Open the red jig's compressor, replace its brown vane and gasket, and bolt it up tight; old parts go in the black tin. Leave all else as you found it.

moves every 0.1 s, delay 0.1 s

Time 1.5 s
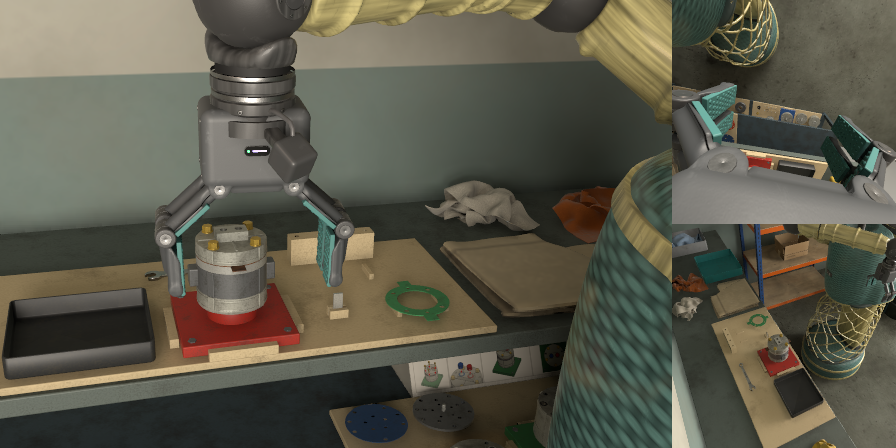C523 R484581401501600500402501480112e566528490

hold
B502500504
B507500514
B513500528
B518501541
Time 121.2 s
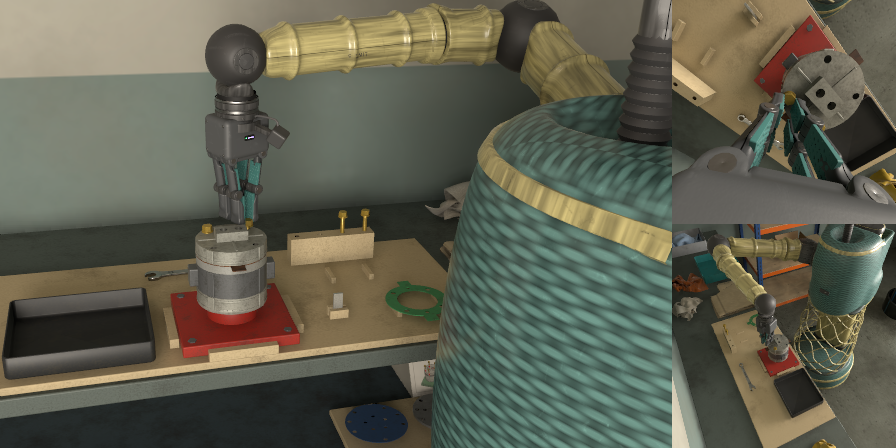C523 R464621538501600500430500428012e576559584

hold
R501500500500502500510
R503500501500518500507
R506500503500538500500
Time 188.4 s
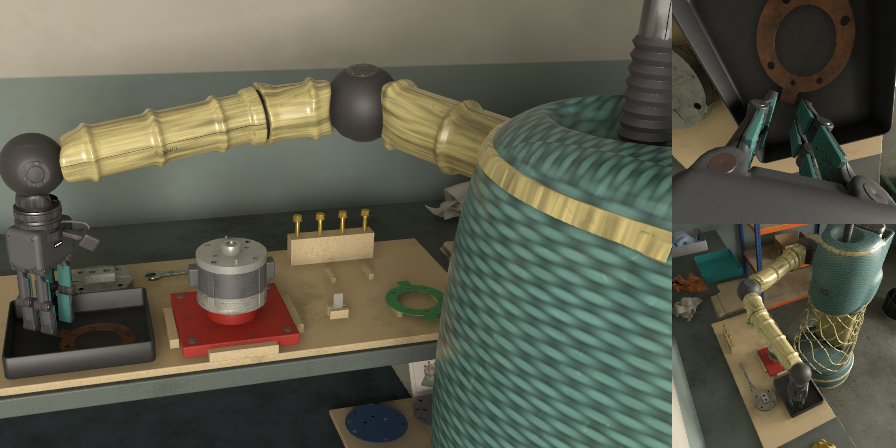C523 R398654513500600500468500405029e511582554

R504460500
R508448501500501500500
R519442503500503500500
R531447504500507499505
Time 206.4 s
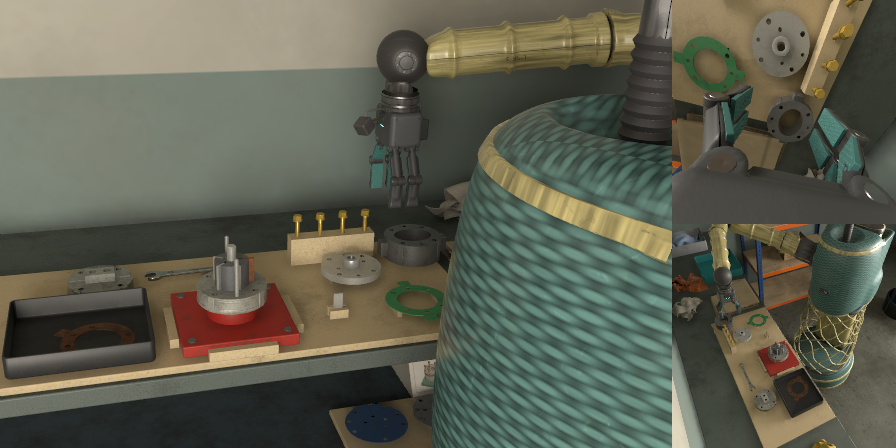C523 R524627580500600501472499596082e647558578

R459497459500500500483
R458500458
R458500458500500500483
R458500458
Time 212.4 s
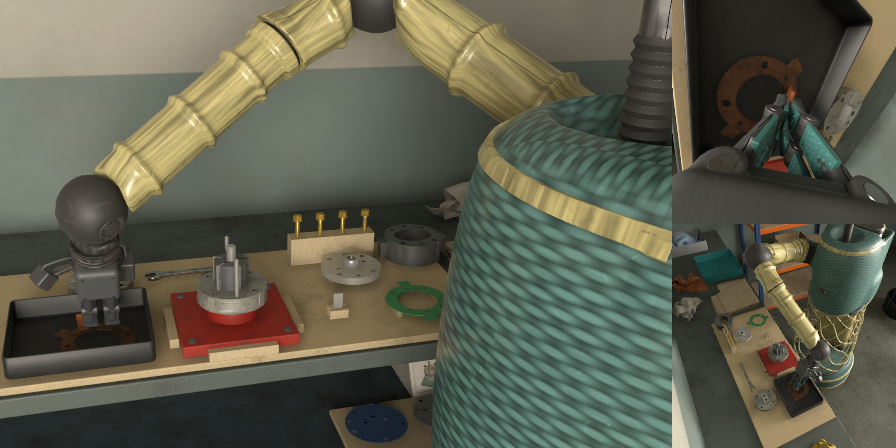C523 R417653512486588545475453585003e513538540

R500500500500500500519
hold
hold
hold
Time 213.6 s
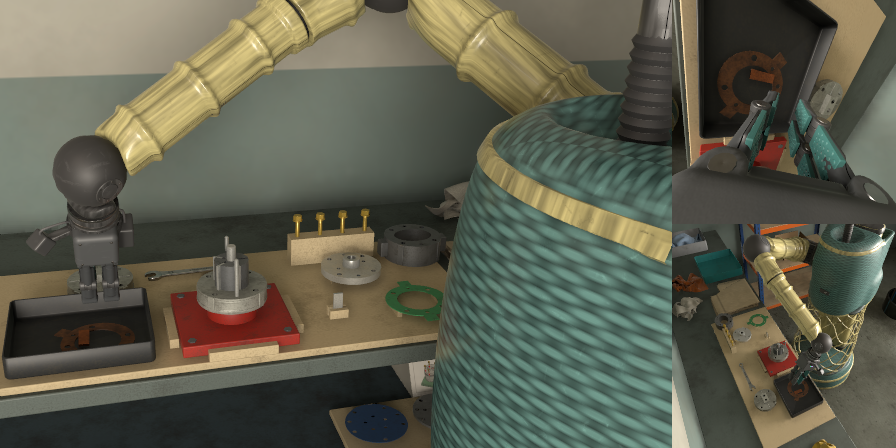C523 R418637512486588545475453585025e518531540

R531453507497500499497
R542465510494500498500
R550476512491500497500
R554487514490500496500
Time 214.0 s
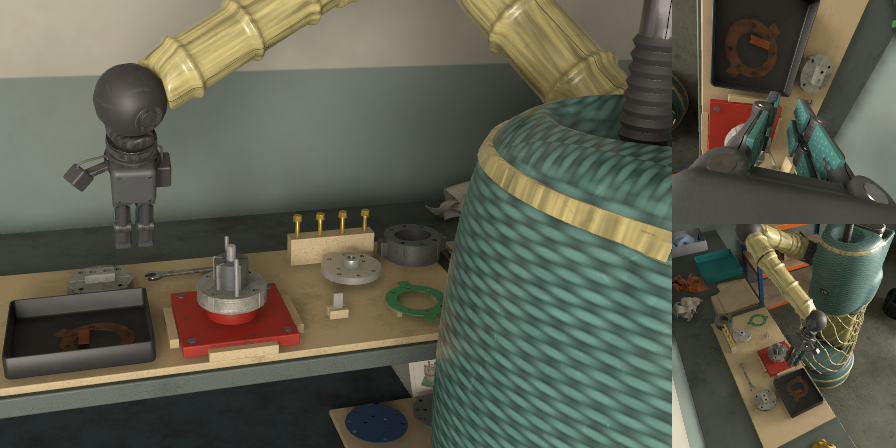C523 R433619516487591539474459587022e535520547

R556495514491501497497
R558500513491501497500e557507532
R558501513491500496500e558511530
R558501514491500496500
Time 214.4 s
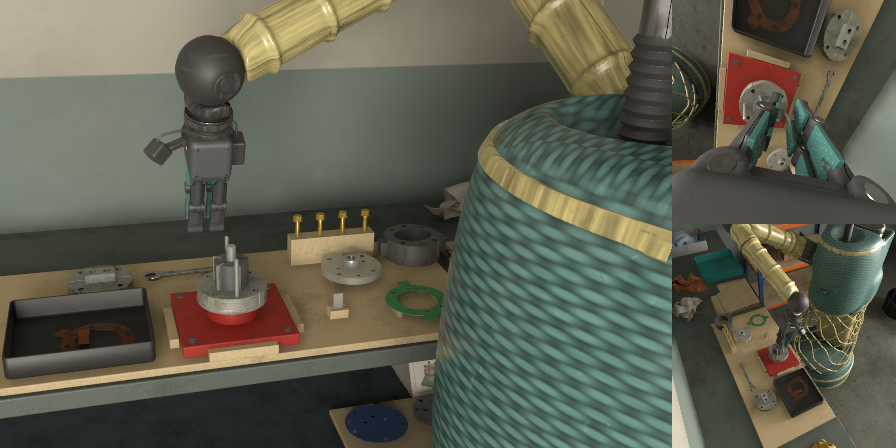C523 R458617522491596527473472592019e559520561

R557502514491500497497
R557502513491500497500
R558504513491500496500
R556510513490500496500
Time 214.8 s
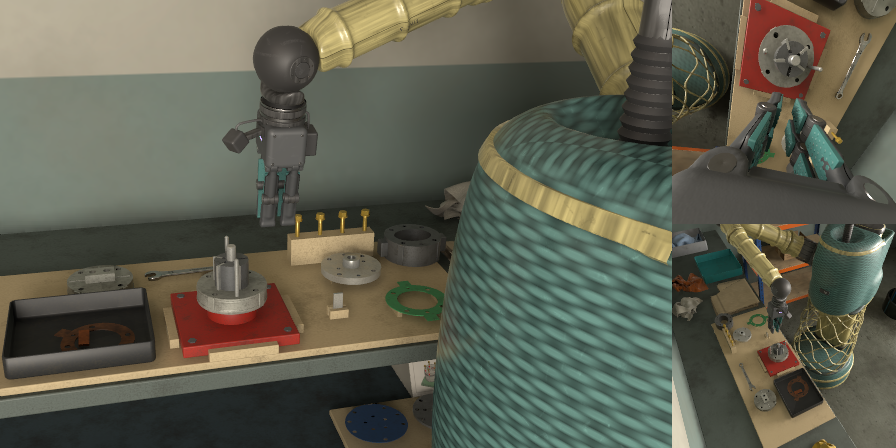C523 R483617529495599514472485595016e586525572

R553519512490500496500
R547531511492500497500e548534514
R538541509495500498497
R526547506497500498500
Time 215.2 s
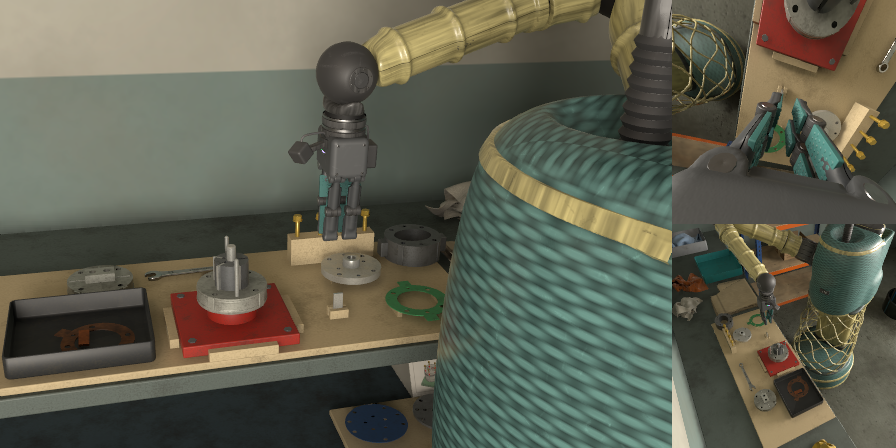C523 R504627535499600501471498596016e611537579

R515545503
R506536501
R503526500
R501513500
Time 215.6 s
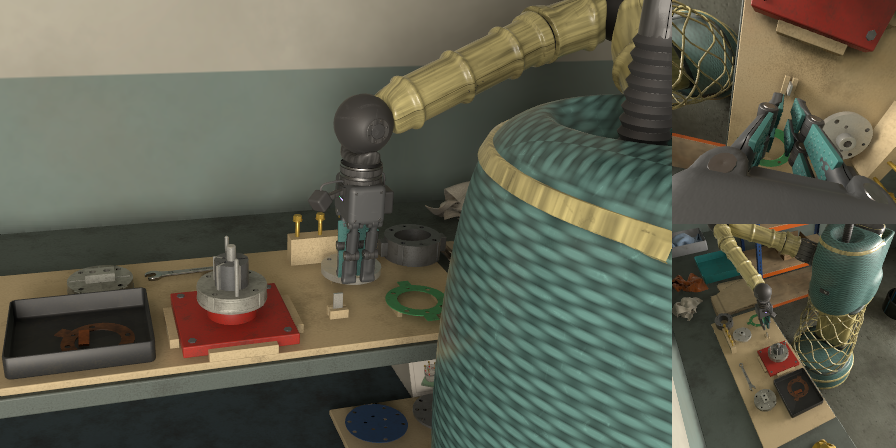C523 R510645537500600500471500596013e615547583

hold
hold
R500499499
hold
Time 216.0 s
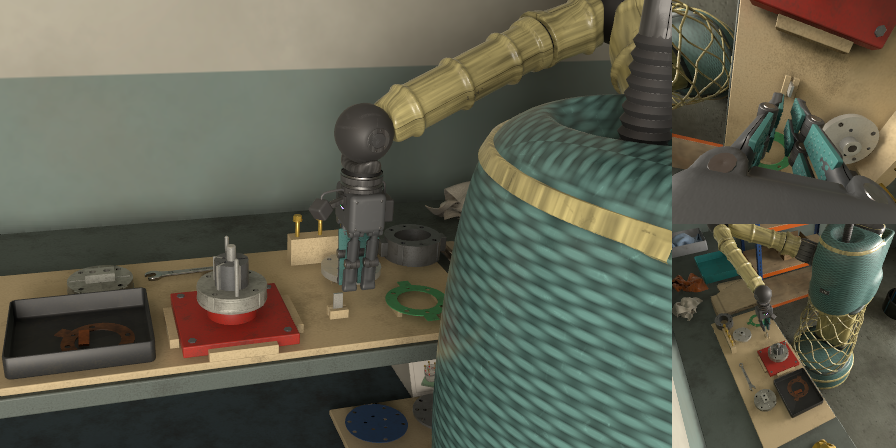C523 R510647537500600500471500596013e615548583

R500504500
R500511501500501500500
R501514501
R501513500e498508503
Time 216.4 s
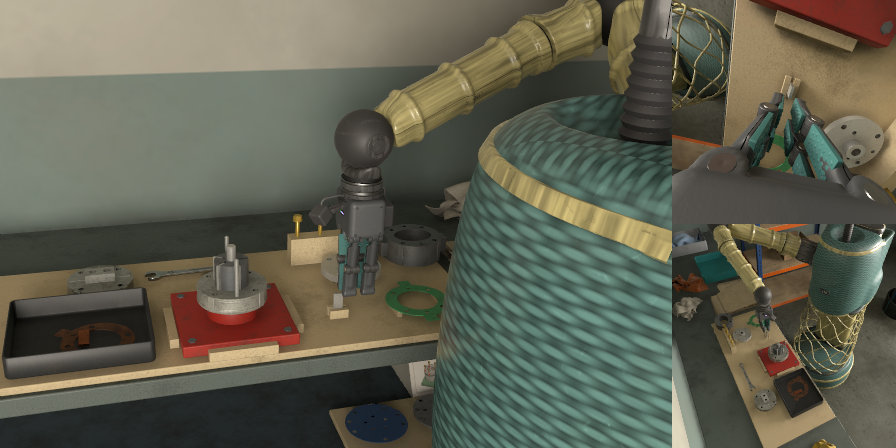C523 R511650537500600500472500596013e614549583

R500510499e498507503
hold
hold
R500499500501500500487
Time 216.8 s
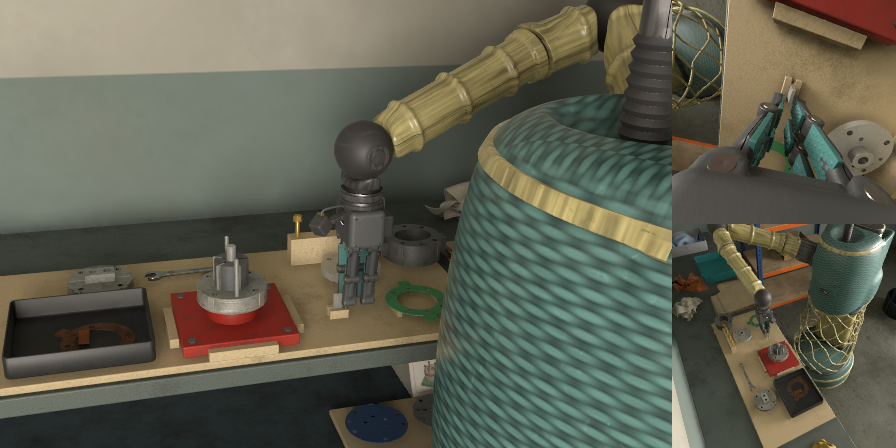C523 R511653537500600500472500596013e613551584

hold
hold
R500500499
hold
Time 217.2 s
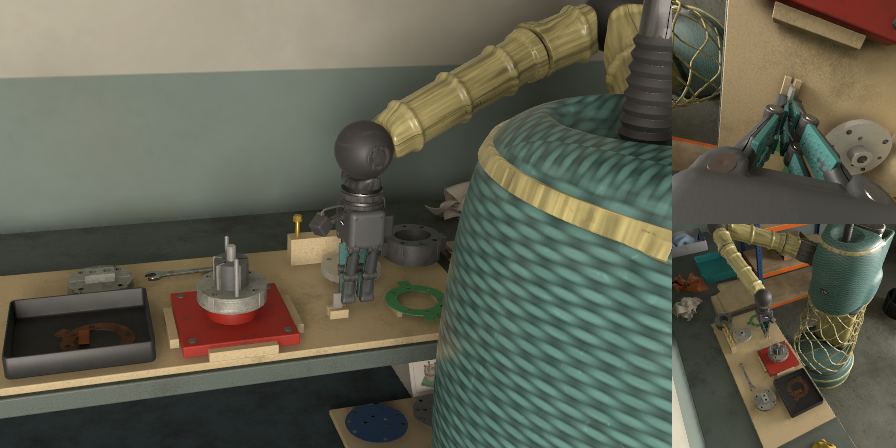C523 R511653537500600500472500596003e613551584

hold
R500496500
R500492500
R500487500
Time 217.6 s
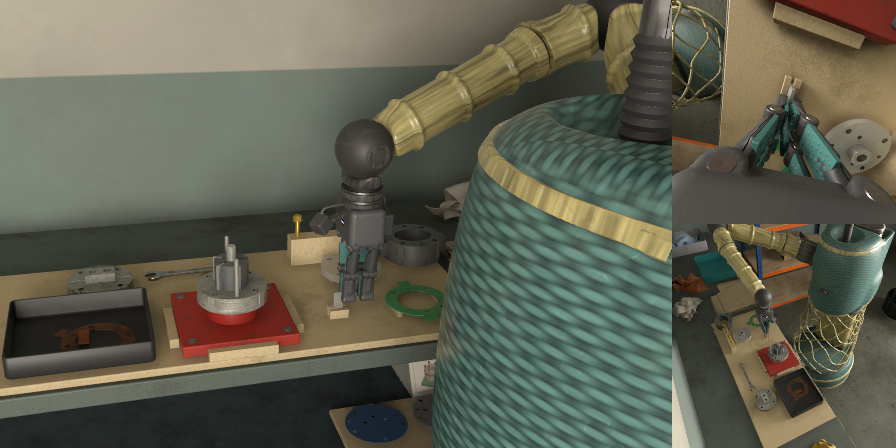C523 R511652537500600500472500596003e613550584

R499482500
R497471499
R493460498
R482454496e492480493
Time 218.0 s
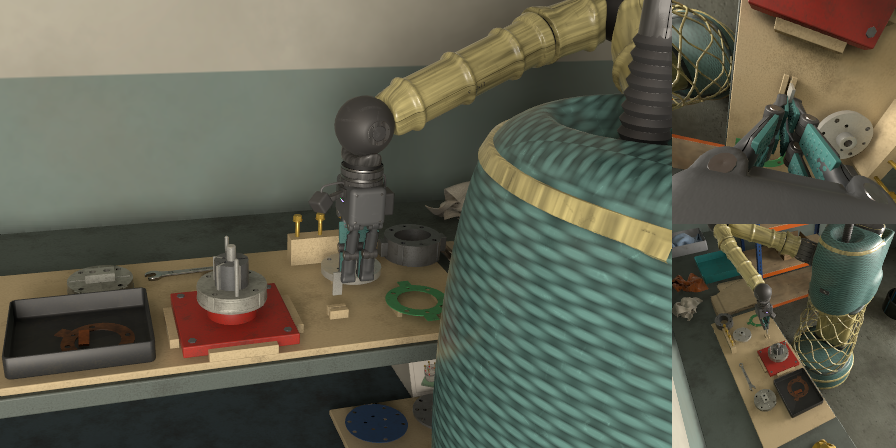C523 R510642537500600500472499596003e615547583

R470456493
R457465491
R450476490499499500500
R449487490
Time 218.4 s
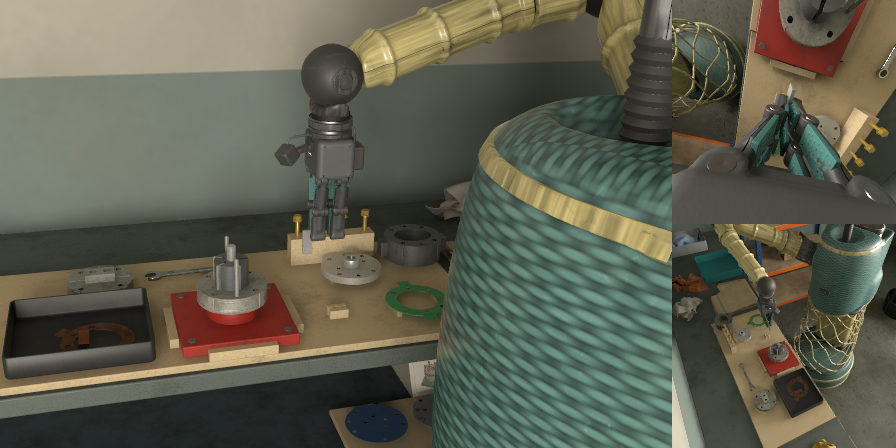C523 R495624534500600500472500596003e606537579

R454495491500499501500
R465504493
R477509495
R490507498
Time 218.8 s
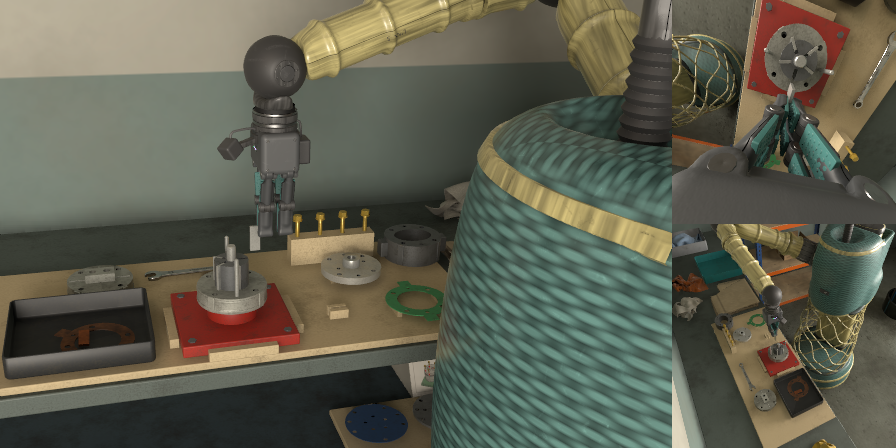C523 R478623529501600500471500596003e586532576

R497502500
hold
R500500499
hold
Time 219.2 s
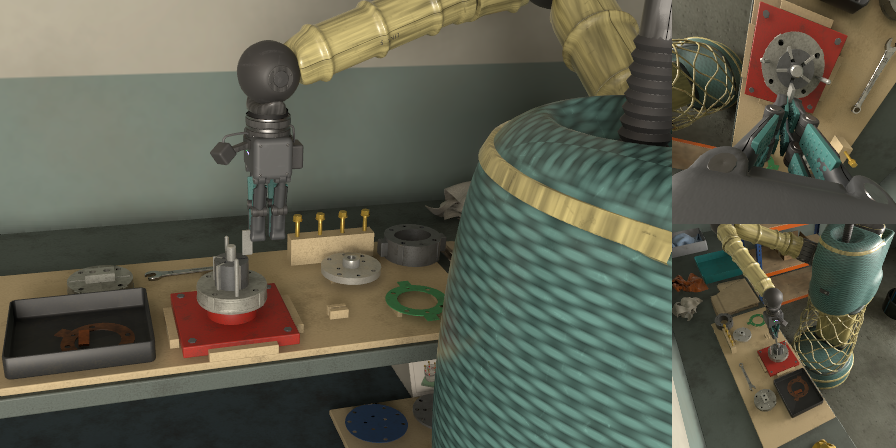C523 R476624529500600500471500596003e583533576

hold
R500501500
R500502500500501500500
R501504500
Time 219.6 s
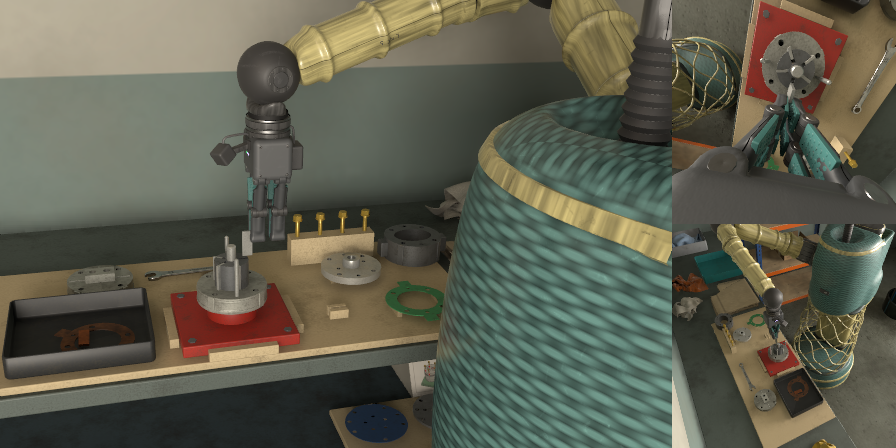C523 R476625529500600500471500596003e583533576

R501504500
R500504500
R499505500
R500504499
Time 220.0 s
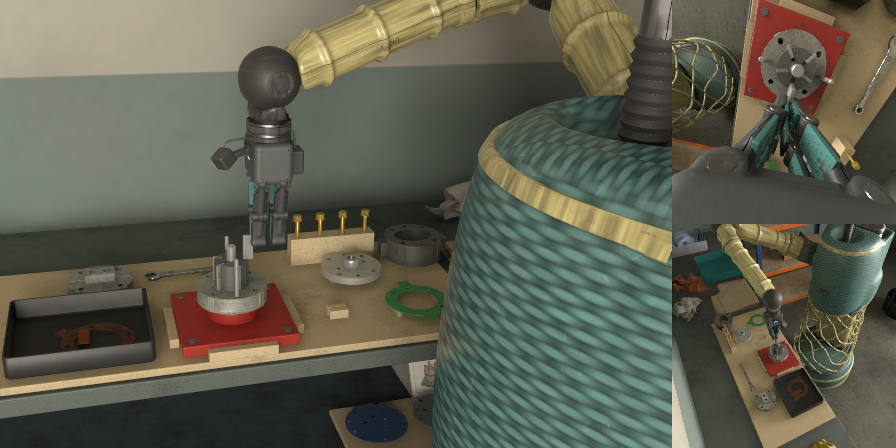C523 R476627529500600500472500596003e583534576

hold
hold
hold
R499506500
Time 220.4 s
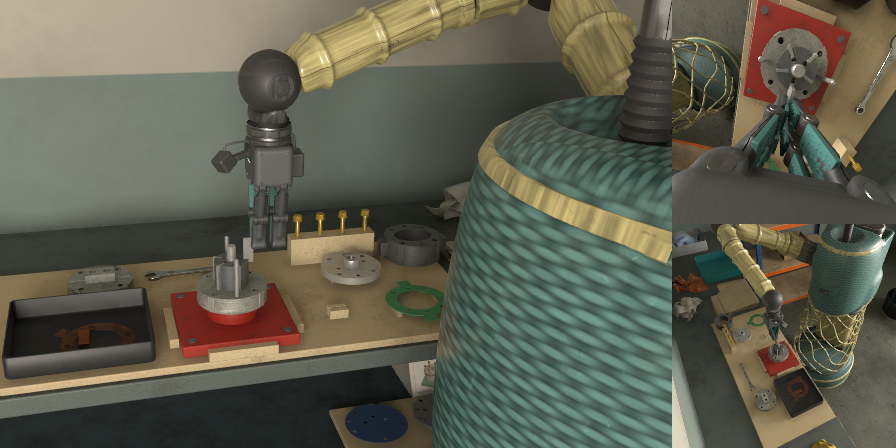C523 R476627529500600500472500596003e583534576

R499512500e496508504
R500516500e496510504
R500515500
R500512499
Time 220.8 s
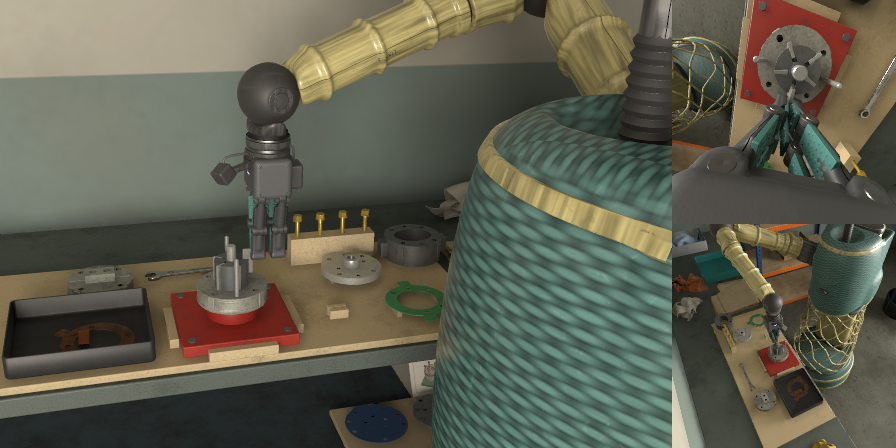C523 R476633529500600500472500596003e581537577

R500509499
hold
R500501500
hold
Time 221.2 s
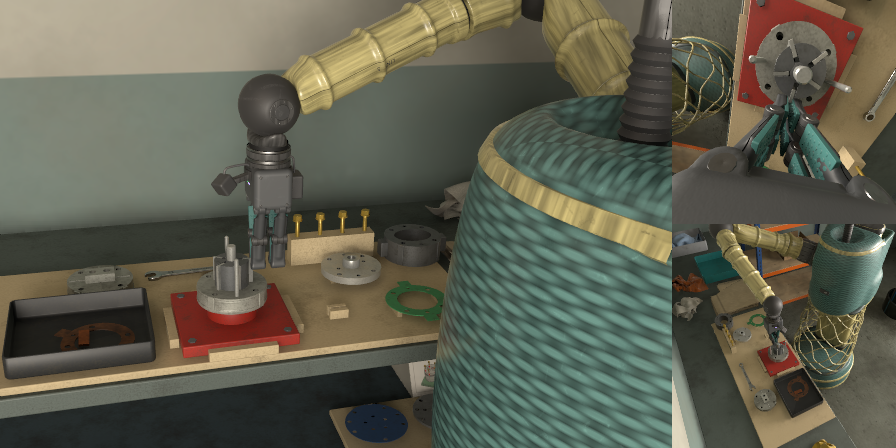C523 R476636529499600500472500596003e580538578

hold
R500501500500500499510
hold
hold
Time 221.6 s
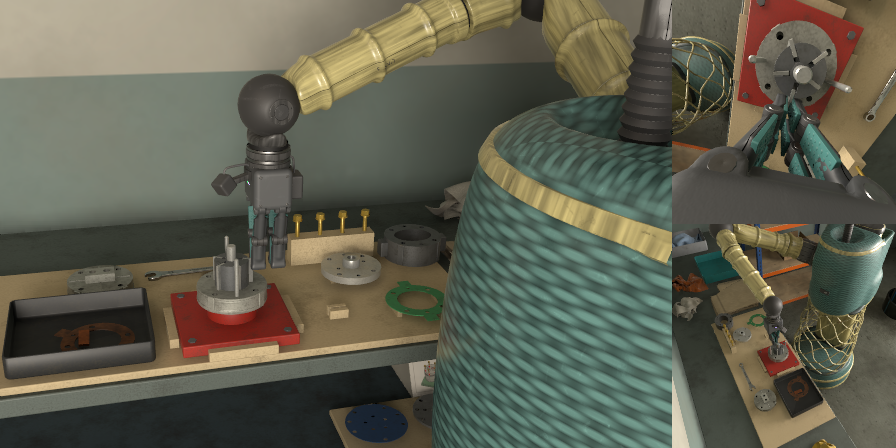C523 R476636529500600500472500596013e580538578

hold
R500493499
R500481500
R506473506500500500508
